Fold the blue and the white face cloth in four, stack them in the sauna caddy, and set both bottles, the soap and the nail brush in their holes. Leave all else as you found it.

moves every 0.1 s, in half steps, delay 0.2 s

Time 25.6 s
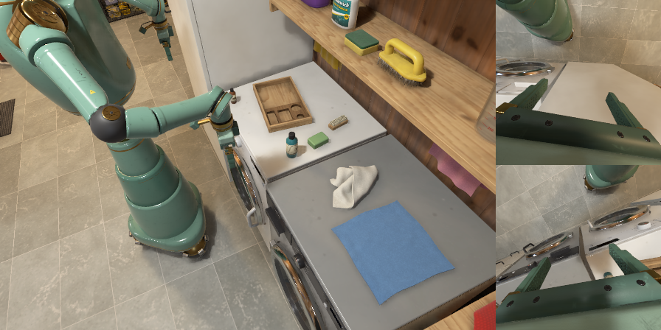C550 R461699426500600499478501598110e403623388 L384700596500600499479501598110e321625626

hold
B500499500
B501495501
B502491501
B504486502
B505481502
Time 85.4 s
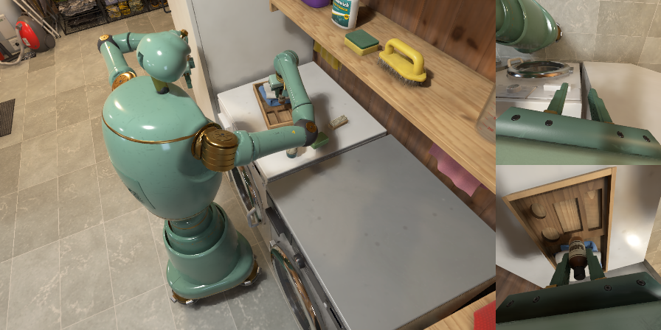C550 R515721523493594533402500478029e526696438 L408718556500600500480500598039e335664557

R541516476
R514506491
hold
hold
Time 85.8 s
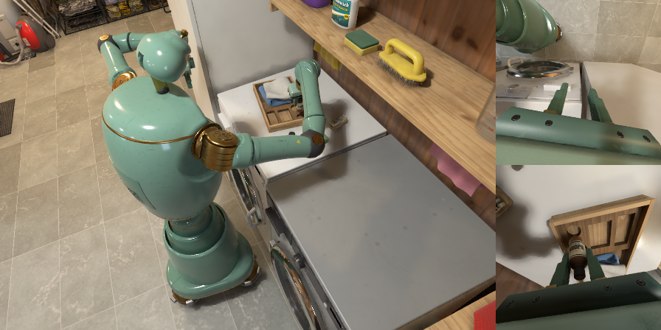C550 R530726515492594533402500478029e529698429 L408718556500600500480500598039e335664557

R501504496510500503500
R500510493519500505500
R501518488526500505500
R500518490528500506500
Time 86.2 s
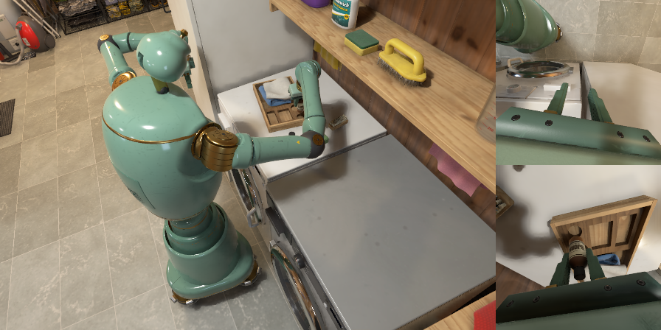C550 R531727515492593535402500478029e529699428 L408718557500600500480500598039e335664557

R502518491524500505500
R502514494515500504500
R500516497
R500514497502500501500
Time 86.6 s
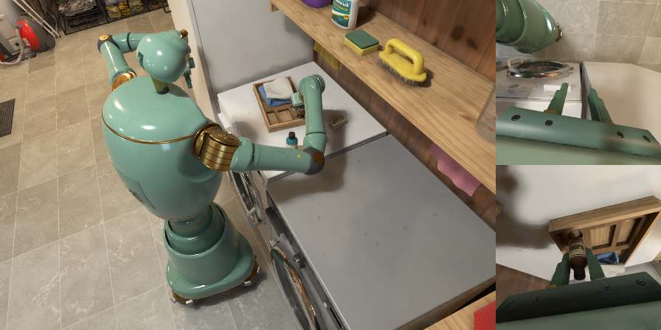C550 R531731513489585551402500478029e527707417 L408718556500600500480500598039e335664557

R501508496
R502504491
R499502494491500498500
R499504502482500497500
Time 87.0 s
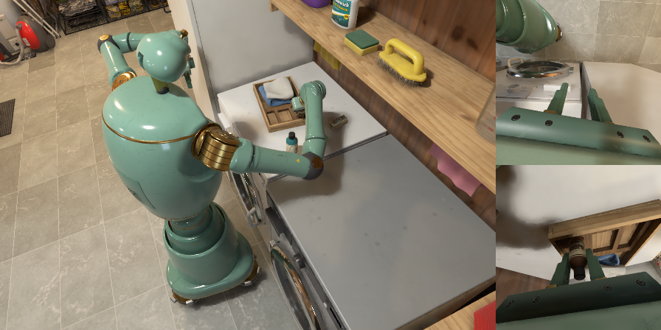C550 R531733512488584553402500478029e526710415 L408718557500600500480500598039e335664557

R498506506476500495500
R498506506475500493500
R499506504479500494500
R499504504484500495500
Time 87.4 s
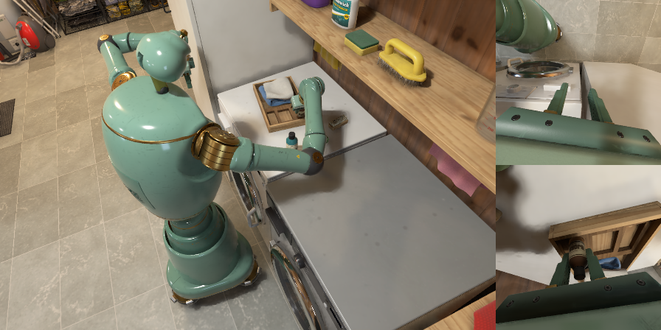C550 R531734513490589545402500478029e527707420 L408718557500600500480500598039e335664557

R498508503
R498510503
R497510500500500500500
hold
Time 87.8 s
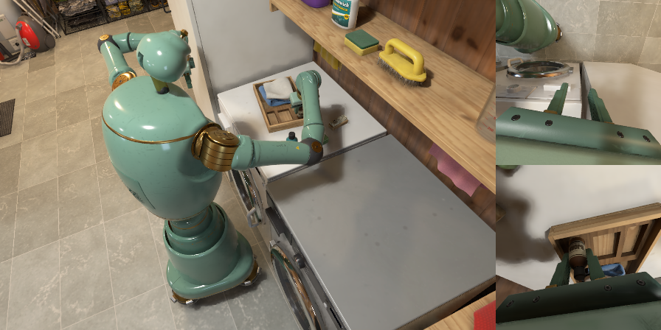C550 R531736514493594534402500478029e527703426 L408718556500600500480500598039e335664557

hold
R500498500500500500511
hold
hold
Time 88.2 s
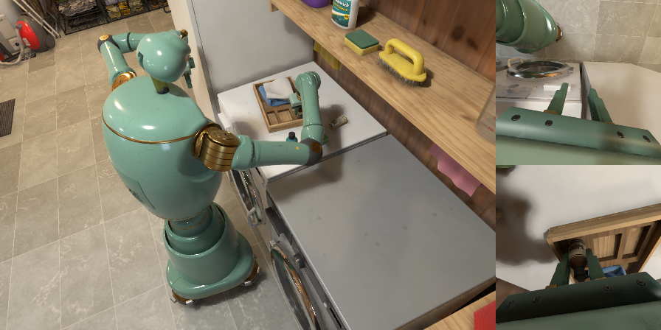C550 R531737514493594534402500478029e527704426 L408718556500600500480500598039e335664557

hold
R500494497
R500470493e504490498
R502440487500500500505e512476497
R504420478
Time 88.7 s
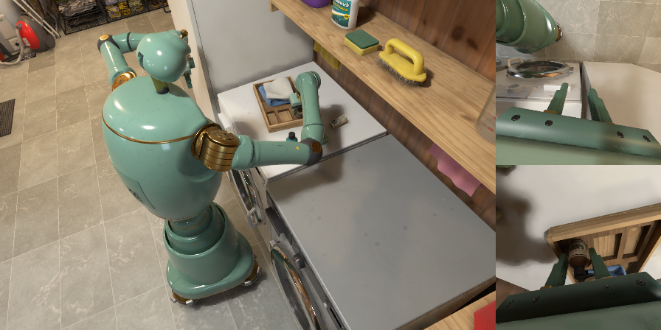C550 R531737514493594534402500478040e527704426 L408718556500600500480500598039e335664557

R500416467500500500512
R487434438
R473458404499500502510
R464476382
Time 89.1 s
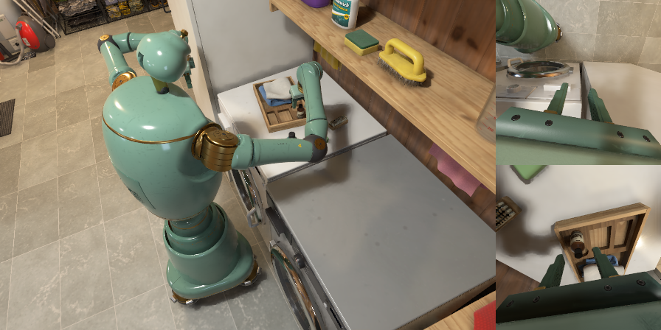C550 R531722510493594534402501478054e531697424 L408718557500600500480500598039e335664557

R460484377499500502510
R459488376
R458488380499498502506e491478383
R464490395
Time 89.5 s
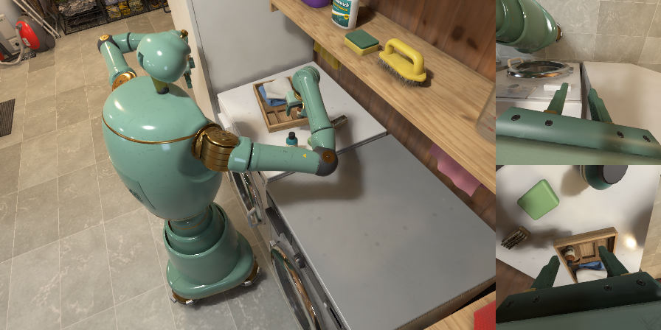C550 R525716488493594534402501479074e535692403 L408718556500600500480500598039e335664557

R471492415
R483496450
hold
L500500500
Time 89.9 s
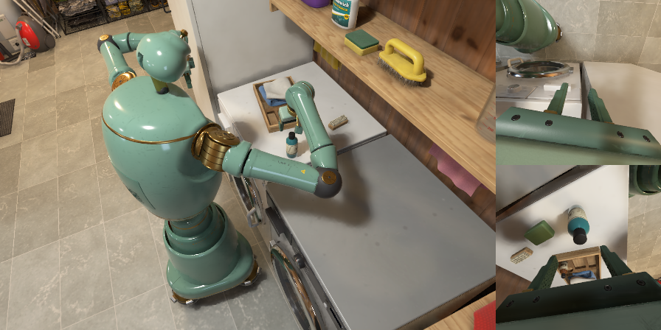C550 R517714467493594535402501478080e532687381 L408718556500600500480500598039e335664557

hold
R498504499500500500495
R500522497
R501546496499500502494
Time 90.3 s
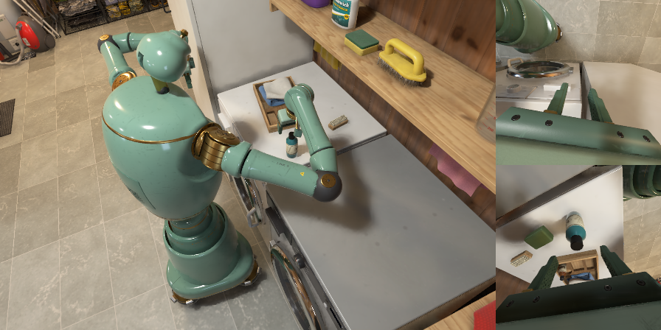C550 R516714464493594534402500478080e531686378 L408718556500600500480500598039e335664557

R499564494
R499570494500500500490
R498562496
R500548497498502499495
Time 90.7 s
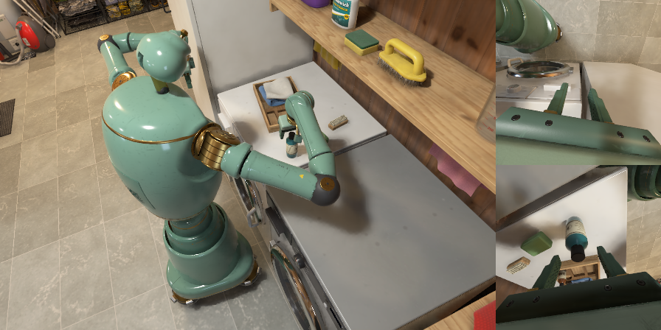C550 R517722464492594533402499478068e530689376 L408718556500600500480500598039e335664557

R500528497
R500512500500500500460
R498504499500500500460
R498502499500500500490
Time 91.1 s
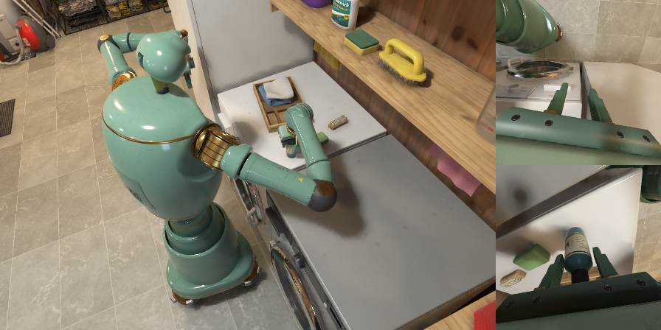C550 R517733463492594533402499479053e528693374 L408718556500600500480500598039e335664557

R500502500500500500490
R500496500500500500490
R499470502
R497440510500502500500
R496436545500504500500
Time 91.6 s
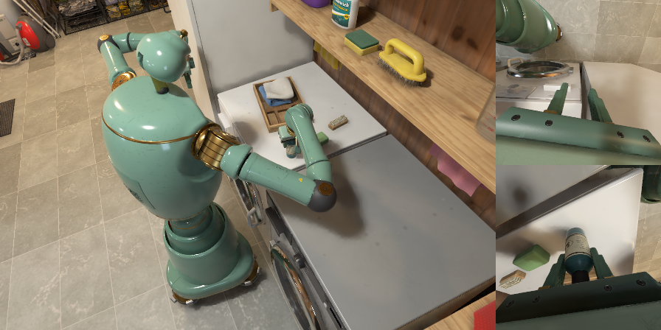C550 R517733463492594533402500479044e528693374 L408718556500600500480500598039e335664557

R492450584500508500500
R489472614500510500500
R486488628500510500500
R484498631501510498500e496522640
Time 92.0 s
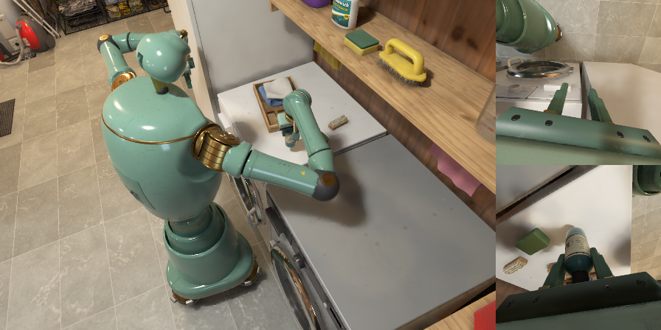C550 R516722472493594533402499482044e532692387 L408718556500600500480500598039e335664557

R485498632503510500500
R486498630503510500500
R493498628503512500500
R521500621501520498500
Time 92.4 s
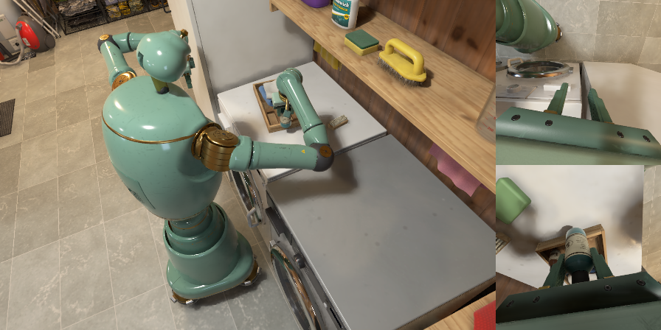C550 R513721499496594533401499489044e533696416 L408718556500600500480500598039e335663557

R553500605501526498500
R573500573503528500500e475494556
R577498541504524498500
R551500516504516498500
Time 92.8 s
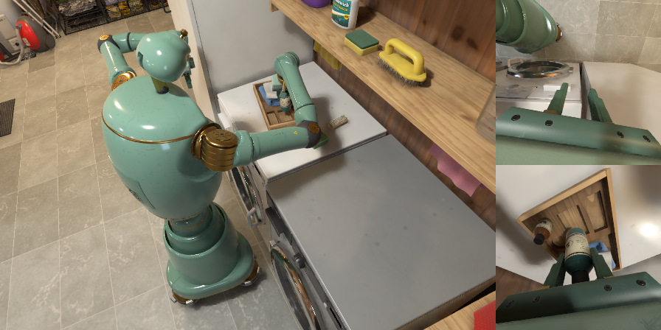C550 R517721524500595532400499501044e526693439 L408718557500600500480500598039e335664557

R522498504
hold
R501498498500500500500
hold
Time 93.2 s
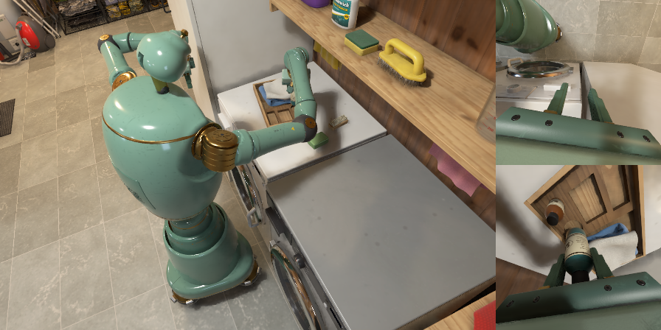C550 R528721530504594534401500513044e524693443 L408718556500600500480500598039e335664557

R500500497
R499506494511500498500
R499514492520500497500
R501518488522500497500
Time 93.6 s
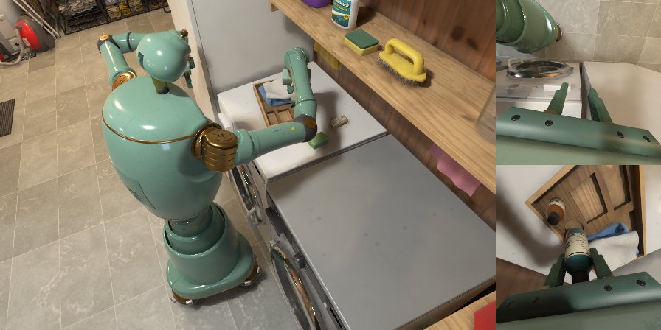C550 R528721529504594534401500513044e524693443 L408718556500600500480500598039e335664557

R500518490518500499500
R499518494511500498500
R498516496
R498510493
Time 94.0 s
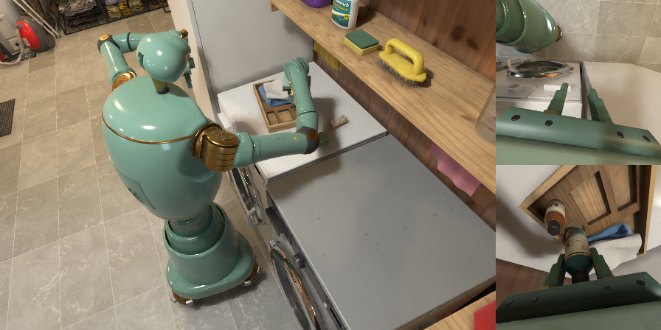C550 R528725528506589546401500513044e525700434 L408718556500600500480500598039e335664557

R497502490
R498500496492500501500
R501504506483500502500
R502504511478500503500
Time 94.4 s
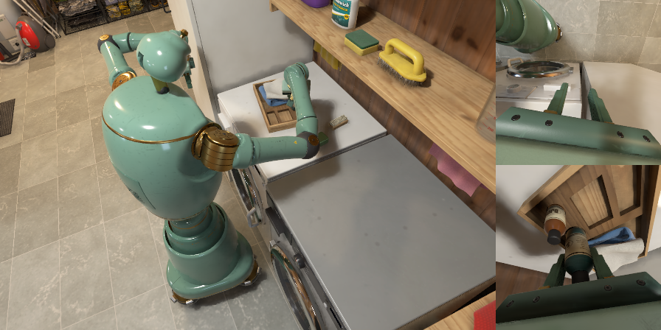C550 R528727527506588548401500513044e525703432 L408718556500600500480500598039e335664557

R500506510480500503500
R500508507487500500500
R500512503
R500508500
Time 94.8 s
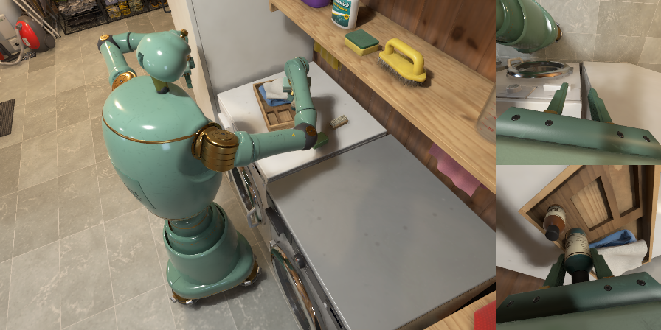C550 R528729528504593535401499513044e524698440 L408718557500600500480500598039e335664557

hold
hold
R498500499500500500511
hold
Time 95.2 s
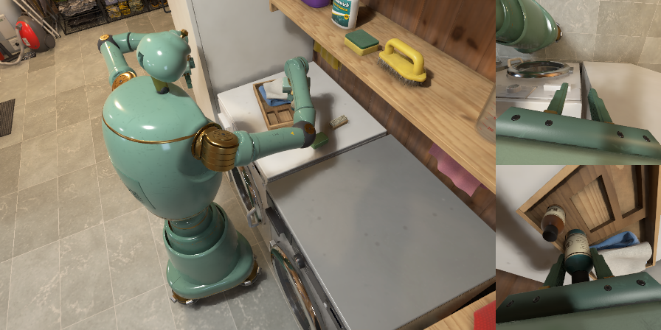C550 R528731529504594533401500513044e523698441 L408718556500600500480500598039e335664557

hold
hold
R500494497
R499466494
R498436489500500500503
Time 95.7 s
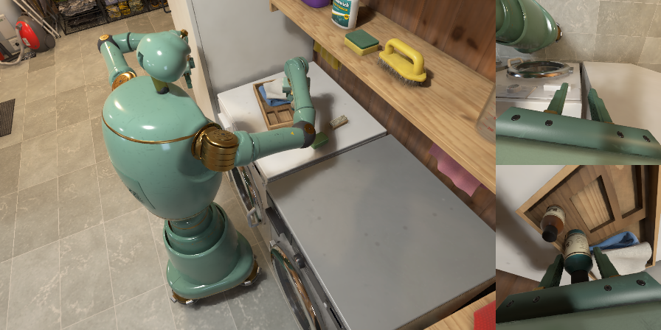C550 R528731529504594533401500513055e523698441 L408718556500600500480500598039e335664557

R498414486
R500416477500498500525
R512450454500494500500
R532494429497490500521
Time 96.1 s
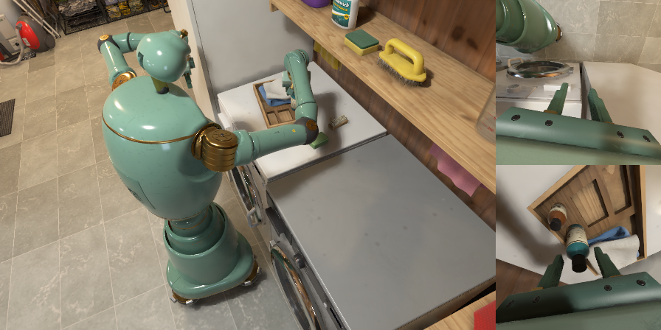C550 R528720527505594534401500513058e525692441 L408718556500600500480500598039e335664557

R552536414494482501500
R570558418493472500505e512540428
R590564435490460500500
R605558451488452499500
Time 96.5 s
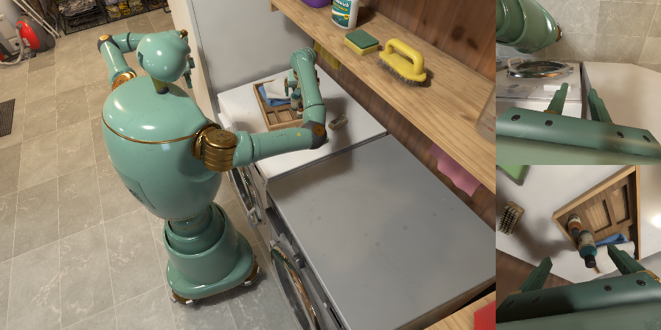C550 R534716515502594533400501506104e531691430 L408718556500600500480500598039e335664557

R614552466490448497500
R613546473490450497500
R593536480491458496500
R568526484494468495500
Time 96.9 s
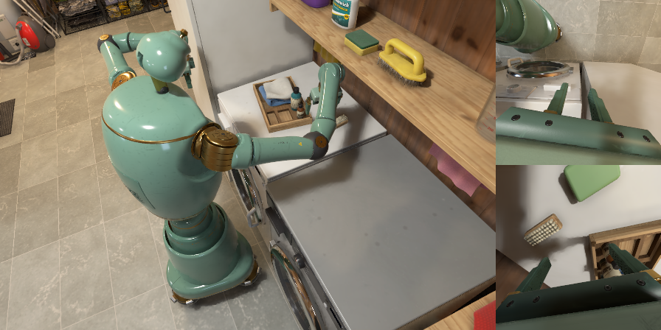C550 R554729504493597525404500473109e530695426 L408718556500600500480500598039e335664557

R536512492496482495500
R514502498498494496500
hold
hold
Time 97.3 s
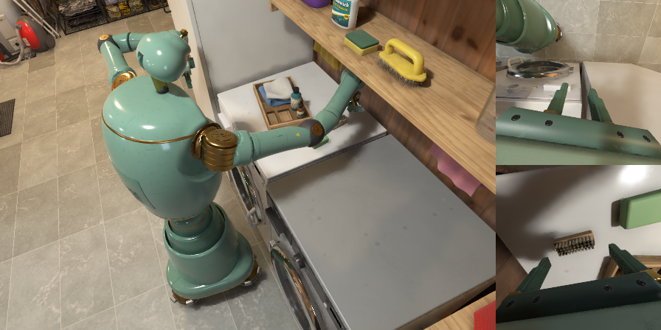C550 R569735500489598518413499451109e528690435 L408718556500600500480500598039e335663557

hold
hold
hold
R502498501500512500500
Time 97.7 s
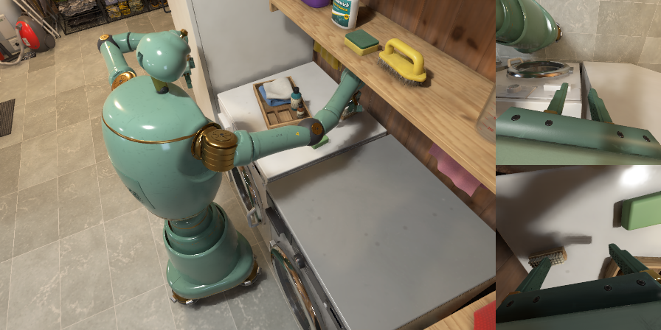C550 R569735500490598518413500451109e528690436 L408718556500600500480500598039e335663557

R503498502500526500492
R504498505500540500500
R505500506500550500486
R508500506500558500500
